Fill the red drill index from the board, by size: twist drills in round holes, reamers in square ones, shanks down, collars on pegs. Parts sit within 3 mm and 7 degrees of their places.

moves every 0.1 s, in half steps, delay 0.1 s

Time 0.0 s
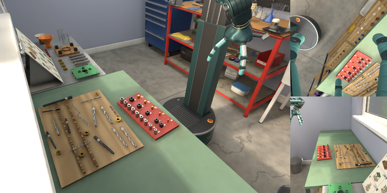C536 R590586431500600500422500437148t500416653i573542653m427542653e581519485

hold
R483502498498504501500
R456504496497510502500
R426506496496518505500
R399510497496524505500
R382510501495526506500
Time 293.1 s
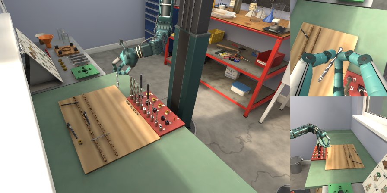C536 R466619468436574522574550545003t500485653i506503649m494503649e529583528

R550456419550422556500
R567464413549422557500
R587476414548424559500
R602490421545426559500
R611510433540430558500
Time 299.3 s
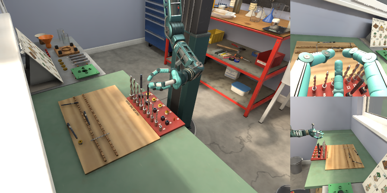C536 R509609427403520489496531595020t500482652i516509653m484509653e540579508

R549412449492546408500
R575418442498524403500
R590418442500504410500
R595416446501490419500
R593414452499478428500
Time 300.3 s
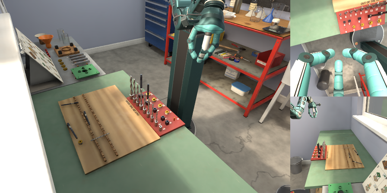C536 R550568404495600500516500599020t500482652i516509653m484509653e545554470

R512530502
R503512500500498497500
hold
R500502500
hold
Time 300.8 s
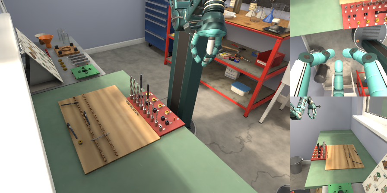C536 R553572404500600500510500599020t500482652i516509653m484509653e543556471

hold
B496500500
B484500500
B470500500
B463500500
B468500500
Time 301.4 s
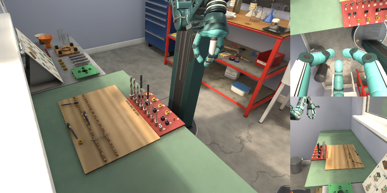C536 R557572406501600500510499599020t500482652i516509653m484509653e549556474

B483500499
B497500496
B502500491
B502500483
B501500475
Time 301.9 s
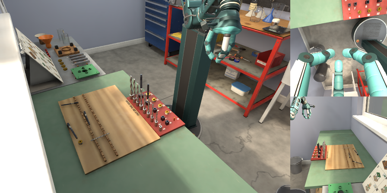C536 R565572410500600500511500599020t500482652i516509653m484509653e556556478

R510496507 B500500468
B499500461
B499500455
B500500448
B500500442
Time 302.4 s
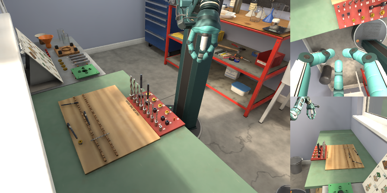C536 R548572411500600500524500597020t500482652i516509653m484509653e547556479

B500500437
B500500432
B500500428
R499498502 B500500424
B500500421
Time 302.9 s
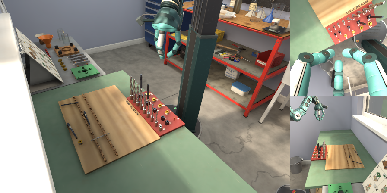C536 R516572418500600500546500589020t500482652i516509653m484509653e531556484

B500500418
B500500416
B500500414
B500500414
B500500415
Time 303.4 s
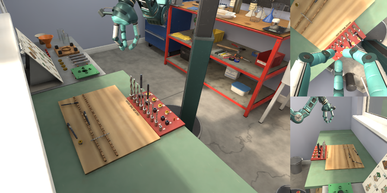C536 R478572438500600500571500571020t500482652i516509653m484509653e513556496

B500500415
B500500416
B500500418
B500500421
B500500424
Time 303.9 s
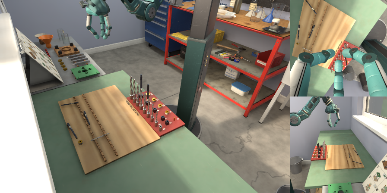C536 R448572468500600500589500546020t500482652i516509653m484509653e500556513

B500500427
B500500432
B500500437
B500500443
R502500499 B500500449
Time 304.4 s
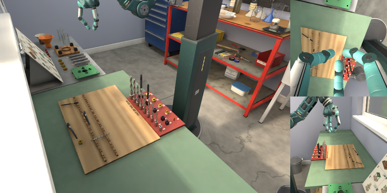C536 R432572500500600500598500521020t500482652i516509653m484509653e493556530

B500500455
R500500497 B500500462
B500500469
B500500476
R501500499 B500500483
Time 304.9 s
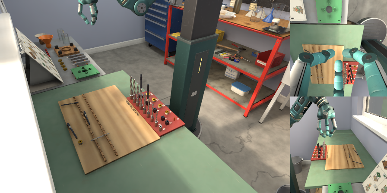C536 R426572521500600500600500505020t500482652i516509653m484509653e491556541

B500500491
R501500499 B498500497
B490500500
B478500501
B465500501
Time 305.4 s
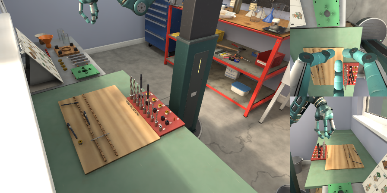C536 R426572525500600500600500502020t500482652i516509653m484509653e492556542

B455500501
B446500501
B440500501
B435500501
B435500501
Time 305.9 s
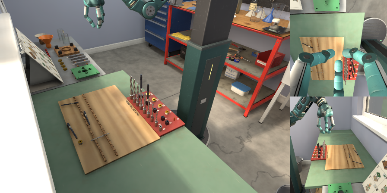C536 R440572503500600500600500502020t500482652i516509653m484509653e505556521

B436500501
B439500500
B444500500
B453500500
B463500501
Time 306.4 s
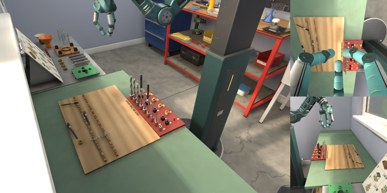C536 R458572474500600500600500502020t500482652i516509653m484509653e523556492

B474500500
B487500500
B497500502
B501500507
B501500514
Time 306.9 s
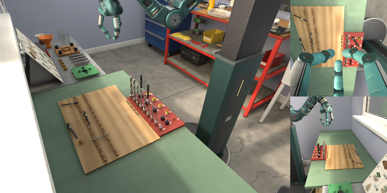C536 R464572463500600500600500503020t500482652i516509653m484509653e530556482

B500500521
R502498493 B499500528
B499500535
B500500541
B500500547
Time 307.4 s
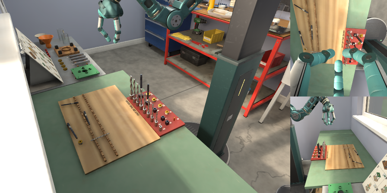C536 R466572452500600500599500511020t500482652i516509653m484509653e530556476

R500502503 B500500552
B500500558
B500500563
R502498496 B500500568
B500500572
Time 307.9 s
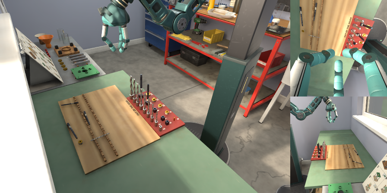C536 R476572427500600500595500531020t500482652i516509653m484509653e534556463

B500500576
B500500579
R500500500500498500500 B500500582
B500500584
B500500585
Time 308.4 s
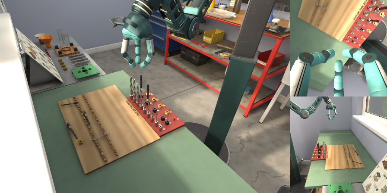C536 R498572395500600500582500557020t500482652i516509653m484509653e543556445

B500500587
B500500587
B500500586
B500500586
B500500585
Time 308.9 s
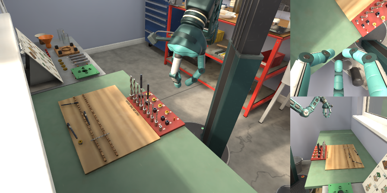C536 R532572367500600500560500580020t500482652i516509653m484509653e559556430

B500500583
B500500580
B500500577
B500500574
B500500570
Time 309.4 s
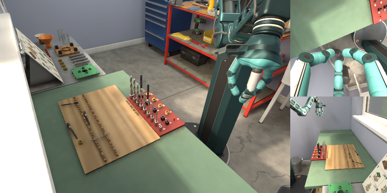C536 R571572353500600500534500594020t500482652i516509653m484509653e578556421

B500500565
R499500502 B500500560
B500500555
B500500550
B500500543
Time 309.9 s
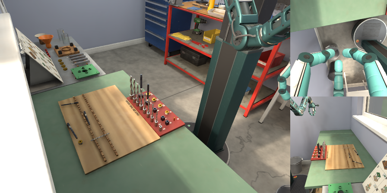C536 R603572350500600500511500599020t500482652i516509653m484509653e594556418

B500500536
R497500500 B500500531
B500500524
B500500517
R497498500500502500500 B500500510
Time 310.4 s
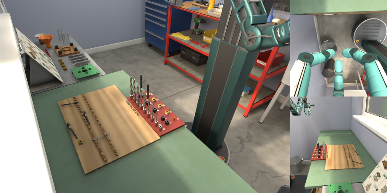C536 R621572352500600500497500600020t500482652i516509653m484509653e603556418

hold
hold
hold
B502500500
B512500499
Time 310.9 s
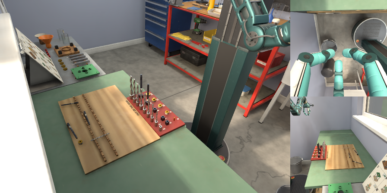C536 R623572352500600500497500600020t500482652i516509653m484509653e604556418

B526500498
B536500497
B535500497
B523500497
hold
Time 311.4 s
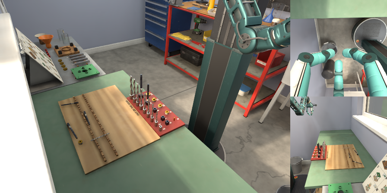C536 R611572345500600500497500600020t500482652i516509653m484509653e593556411

hold
hold
hold
hold
hold
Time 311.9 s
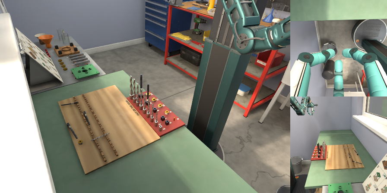C536 R611572345499600500497500600020t500482652i516509653m484509653e591556410

hold
hold
hold
hold
hold
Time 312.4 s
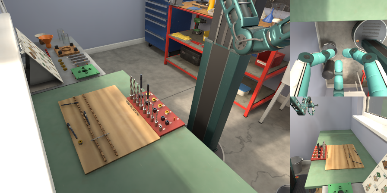C536 R610572344500600500497500600020t500482652i516509653m484509653e591556409

R494506497
R496512498e500512500
R501522501e500522500
R504528502e501532499
R501536501e501538499
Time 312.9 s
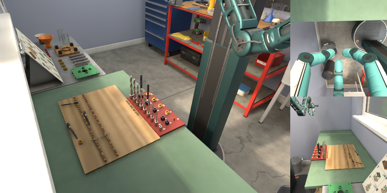C536 R609575344500600500497500600020t500482652i516509653m484509653e591558410

R499544499e500544500
R499552499e498546504
R500552500e498546504
R500546500e499544501
R500542500e500542500
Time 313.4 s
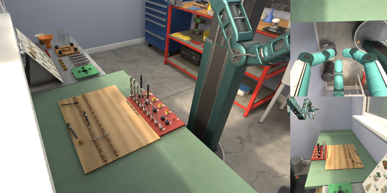C536 R609587344500600500497500600020t500482652i516509653m484509653e591570410

R499540501e500542500
R499542501e500542500
R500540500e500542500
R500542500e500542500
R500540500e500542500
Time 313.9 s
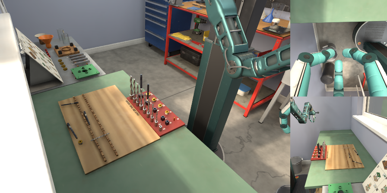C536 R609598344500600500497500600020t500482652i516509653m484509653e591581410

R500540500e500540500
R500538500e501540499
R500540500e500542500
R500540500e500542500
R500542500e500542500
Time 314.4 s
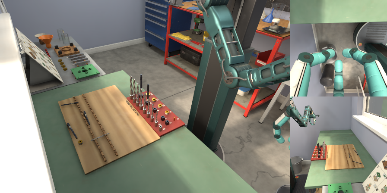C536 R609609344500600500497500600020t500482652i516509653m484509653e591592410

R500544500e500544500
R500544500e500544500
R500544500e500544500
R500542500e500544500
R499544501e500544500
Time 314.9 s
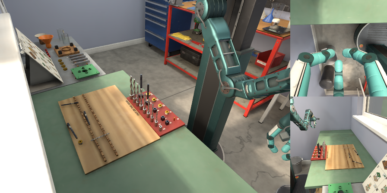C536 R609621344500600500497500600020t500482652i516509653m484509653e591604410

R500542500e500544500
R500542500e500544500
R500542500e500542500
R500540500e500542500
R500540500e500542500
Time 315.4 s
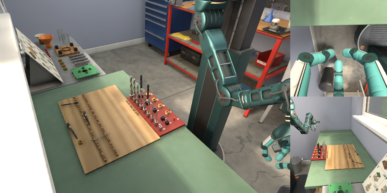C536 R609632344500600500497500600020t500482652i516509653m484509653e591615410

R500536500e501540499
R500530500e502538496
R500522500e502528496
R499512501
hold
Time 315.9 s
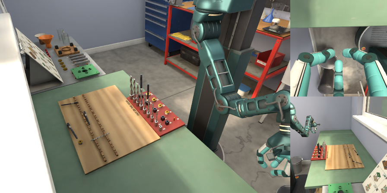C536 R609641344500600500497500600020t500482652i516509653m484509653e591625409

hold
hold
hold
R476502487500506500500
R450500471500512500500
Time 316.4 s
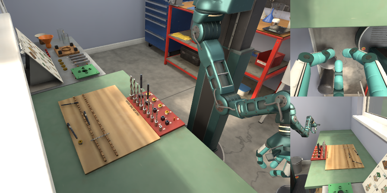C536 R609642344500600500498500600020t500482652i516509653m484509653e591626409

R419500456500520500500
R396500450500524500500
R381498451500526500500
R374498455499528501500
R368498463499528501500
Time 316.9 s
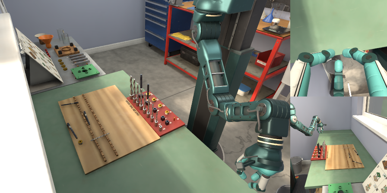C536 R584642332500600501518499598020t500482652i516509653m484509653e581622403

R366498470499528501500
R365496477499528501500
R363498484499526501500
R363498493500526500500
R363498501500526500500
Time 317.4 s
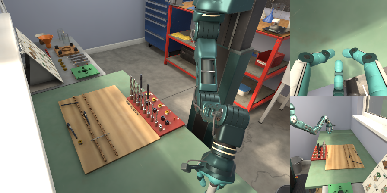C536 R548641325500600501542500591020t500482652i516509653m484509653e563616398

R361498508499526501500
R364500517499526501500
R365498524499526501500
R368498530499526501500
R370498538501526501500
